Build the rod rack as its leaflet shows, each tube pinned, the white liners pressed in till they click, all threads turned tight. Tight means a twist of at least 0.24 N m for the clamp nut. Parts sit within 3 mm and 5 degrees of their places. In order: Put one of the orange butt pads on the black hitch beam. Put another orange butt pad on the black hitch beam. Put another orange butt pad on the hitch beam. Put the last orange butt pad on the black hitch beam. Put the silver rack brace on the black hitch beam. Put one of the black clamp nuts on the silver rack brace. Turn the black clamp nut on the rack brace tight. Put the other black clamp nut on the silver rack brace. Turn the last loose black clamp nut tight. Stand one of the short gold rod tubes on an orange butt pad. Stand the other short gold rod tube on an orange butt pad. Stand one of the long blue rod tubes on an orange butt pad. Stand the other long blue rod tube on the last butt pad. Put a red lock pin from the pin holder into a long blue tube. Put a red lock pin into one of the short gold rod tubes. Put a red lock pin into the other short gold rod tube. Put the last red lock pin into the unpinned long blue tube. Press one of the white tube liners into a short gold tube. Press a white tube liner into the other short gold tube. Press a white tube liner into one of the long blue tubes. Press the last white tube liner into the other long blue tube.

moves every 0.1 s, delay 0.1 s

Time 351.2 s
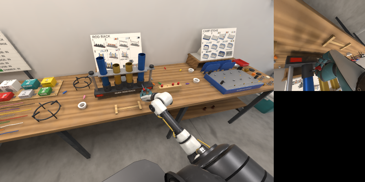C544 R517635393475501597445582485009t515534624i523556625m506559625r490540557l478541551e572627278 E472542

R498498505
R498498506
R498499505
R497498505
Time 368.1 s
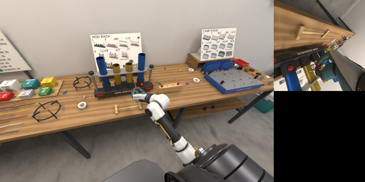C544 R503621380477500597420557481009t515535624i524558625m506561625r490543556l478542550e566631272 E472542

Rr500498501
Rm500492497
hold
hold
hold
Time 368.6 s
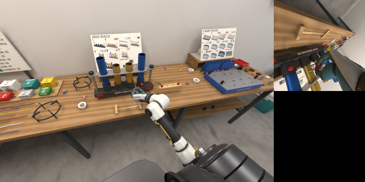C544 R503621380477500597420557481009t515535624i524557625m506560625r490540557l478542550e566631272 E472542

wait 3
R499499500
hold
R499499500
hold
hold
R494511500
R488523501501499500500
R485532501
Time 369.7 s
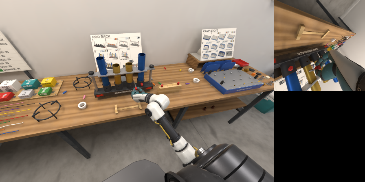C544 R502622380477500597420557481009t515535624i524557625m506560625r490540557l478542550e565631272 E472542

R485529502501498500500
R489521507
R492510511
R496501510
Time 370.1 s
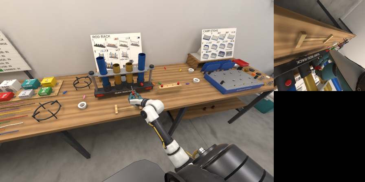C544 R497634382475499597420557480009t515535624i524557625m506560625r490540557l478542550e556634269 E472542

hold
R499498500
hold
hold
R499498500
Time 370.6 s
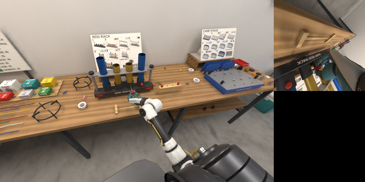C544 R496635385475499597420557480009t515535624i524557625m506560625r490540557l478542550e555634271 E472542

R499498502
R498498505
R498499506
R498499506
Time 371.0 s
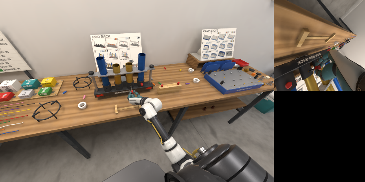C544 R496634386475499597420557480009t515535624i524557625m506560625r490540557l478542550e554634272 E472542

R498498505
R498498505
R498499505
R498499505
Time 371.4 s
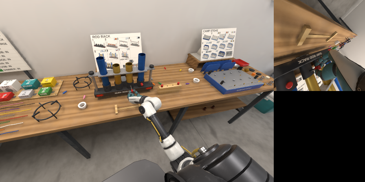C544 R495635388475499597420557480009t514535624i524557625m506560625r490540557l478542550e553634274 E472542

R498498506
R498498506
R498498506
R498498505
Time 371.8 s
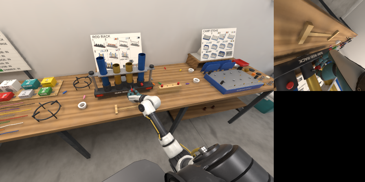C544 R495635391475499597420557480009t514535624i524557625m506560625r490540557l478542550e552633276 E472542

R497498505
R498498505
R498499505
R498498505
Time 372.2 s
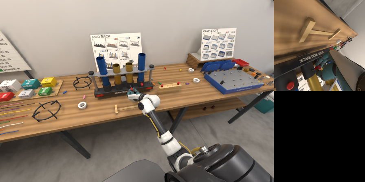C544 R494634393475499597420557480009t514535624i524557625m506560625r490540557l478542550e551633278 E472542

R498498505
R498498505
R498499505
R498498505
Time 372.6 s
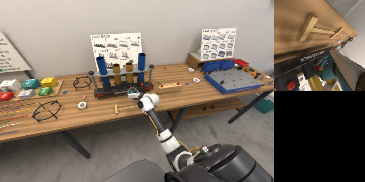C544 R493635396475499597420557480009t514535624i524557625m506560625r490540557l478542550e550633280 E472542

R498498505
R498498506
R498498506
R498498505
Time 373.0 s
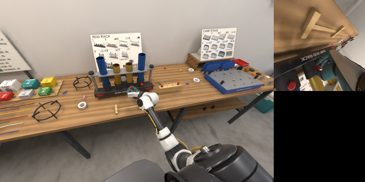C544 R493634398475499597420557480009t514535624i524557625m506560625r490540557l478542550e549632282 E472542

R498499505
R498498505
R498498505
R498499505
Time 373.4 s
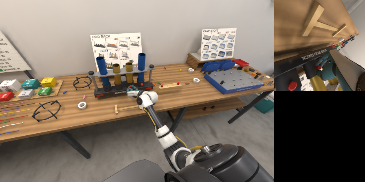C544 R492634401475499597420557480009t514535624i524557625m506560625r490540557l478542550e547631284 E472542

R498499505
R498498505
R498498505
R499498499
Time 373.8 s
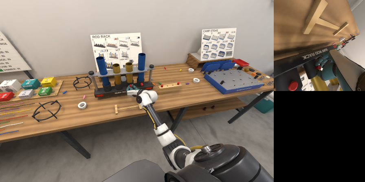C544 R492634403475499597420557480009t514535624i524557625m506560625r490540557l478542550e546631286 E472542

hold
hold
hold
hold
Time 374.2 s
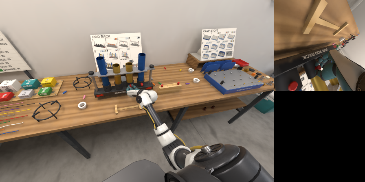C544 R492634403475499597420557480009t514535624i524557625m506560625r490540557l478542550e546631286 E472542

R500499499
Rt502514495r500499501
Rt501507498i499497499m500496499
Rt500499500i500501500m500501500r500501500
Rt500498500i500503500m500502500r500501499
Rt500496500i500504500m500504500
Rt501488500i501513500m500512500r500500502l500499502
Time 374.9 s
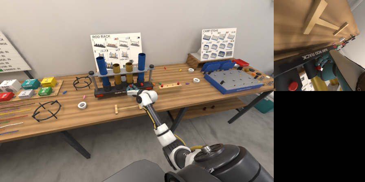C544 R492635403475499597420557480012t514533624i524559625m506562625r490540557l478542550e546631286 E472542

Ri500512500m500512500r500500504l500498505
Rt501492500m500506500r500499504l500499504
Ri499503500r499501505l501499506
hold
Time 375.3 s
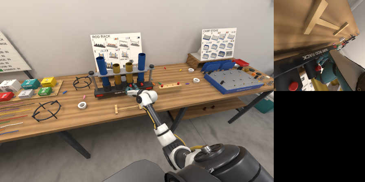C544 R492635403475499597420557480035t515523624i525571625m506573625r491540560l478540554e546631286 E472542

Rr500501503l501499504
Rr500500502l500500502
Rr500500502
Rl500500501
hold
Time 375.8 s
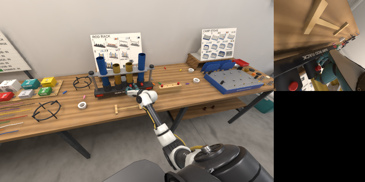C544 R492635403475499597420557480035t515522624i524571625m506572625r490540565l479539559e546631286 E472542

R501498491
R504498479
R507497469499501501500
R510495464498504503500
R513492467496507506500
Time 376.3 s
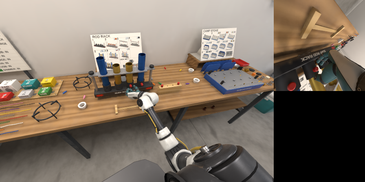C544 R493635396475500597420557480035t515522624i524571625m506572625r490540566l479539560e549632281 E472542

R516490473494511510500
R519488483493514512500
R522488490492515513500
R525488495492515513500
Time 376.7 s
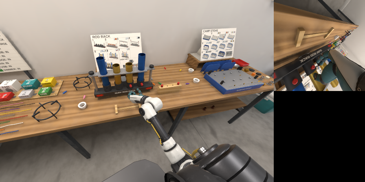C544 R500632386488505599412546487035t515522624i524571625m506572625r490540566l479539560e554634271 E472542

R527488499491515513500
R528490502491515513500
R527489505491515513500
R527491507492515513500
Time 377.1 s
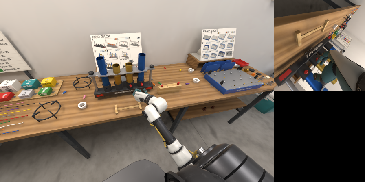C544 R511628386505516599404529501035t515522624i524571625m506572625r490540566l479539560e561633270 E472542

R527491508492515513500
R527492509491515513500
R527491510491515513500
R527491511491516513500
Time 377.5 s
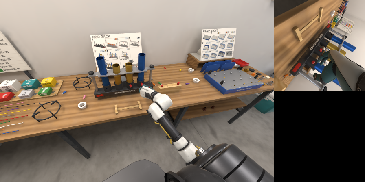C544 R521626388519528594402515515035t515522624i524571625m506572625r490540566l479539560e570629273 E472542

R526491511492516513500
R526492511491515513500
R527492512491515513500
R527492513491515513500
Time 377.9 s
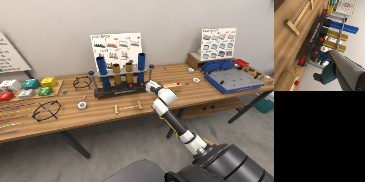C544 R532624392531543585406501534035t515522624i524571625m506572625r490540566l479539560e578623279 E472542

R527492513492515513500
R527493513492515513500
R527493514491515513500
R527493514491515512500
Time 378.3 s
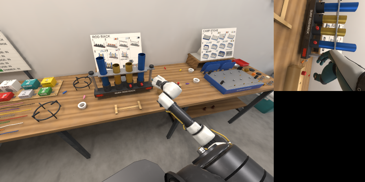C544 R544622397538560570417489554035t515522624i524571625m506572625r490540566l479539560e586615286 E472542

R527493515491515512500
R527494515491515513500
R527494515492515513500
R528494515492515513500
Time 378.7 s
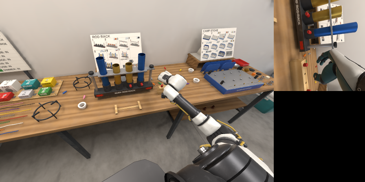C544 R554621402539573556430484569035t515522624i524571625m506572625r490540566l479539560e590607292 E472542

R528495515492515513500
R528495515491515513500
R527496515491514513500
R527496516491514512500
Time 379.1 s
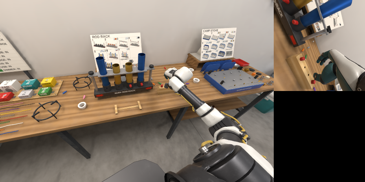C544 R566620408533587537451482585035t515522624i524571625m506572625r490540566l479539560e592600298 E472542

R528497516491515512500
R528498516492515513500
R529498516492515513500
R529500516492515512500
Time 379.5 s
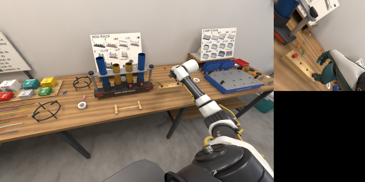C544 R577620414523595521471486595035t515522624i524571625m506572625r490540566l479539560e588597305 E472542

R528501516491515512500
R525506515492515512500
R524509513492515513500
R516510508494511509500
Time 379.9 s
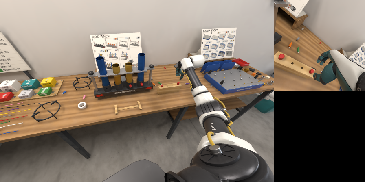C544 R587622420508599506493495600035t515522624i524571625m506572625r490540566l479539560e579593316 E472542

hold
R501500499
R500497498500500500500
hold
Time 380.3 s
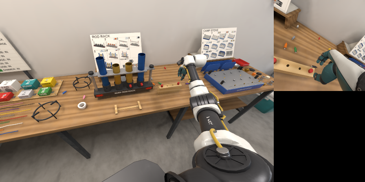C544 R591625422500600500502500600035t515522624i524571625m506572625r490540566l479539560e573589321 E472542

R499498498
R499503497
R498520497
R497535497
